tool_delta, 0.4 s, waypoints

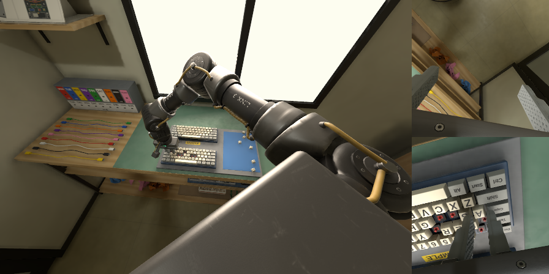R -189 621 419, 0 99 15, -100 -1 10, 18. L -585 262 2, 0 100 0, -84 0 -54, 110. Head -33 50. Camera 1456, 0 77 64, 100 0 0

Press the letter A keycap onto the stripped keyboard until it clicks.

R498500498501500500482 L499501499500500500500
